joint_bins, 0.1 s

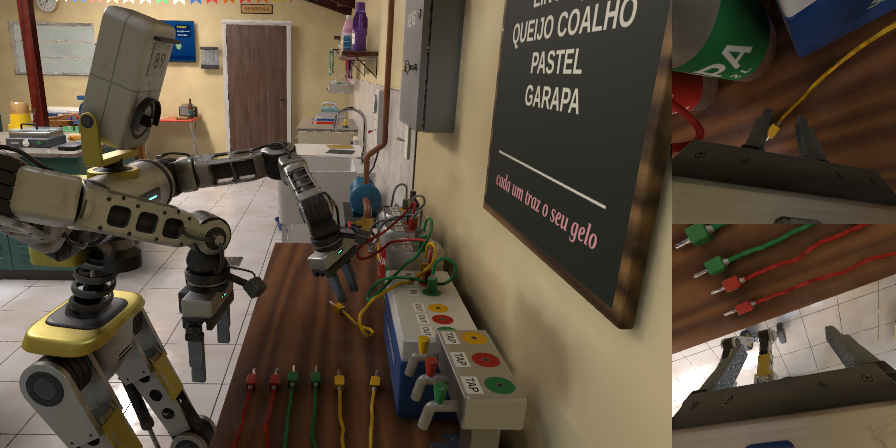R joints -29 121 24 126 108 -68 47, 344 -290 102, 0 0 -100, 0 -100 0, 110. L joints 100 15 -106 84 80 -77 38, 538 54 75, 34 12 -93, -50 -82 -29, 34. Torso joints 408. Base. Camera 619 -1019 553, -10 95 -28, 99 11 2

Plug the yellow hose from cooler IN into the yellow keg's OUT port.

128 128 128 128 128 128 128 255 129 125 128 122 132 123 110 88 128 128 128 128
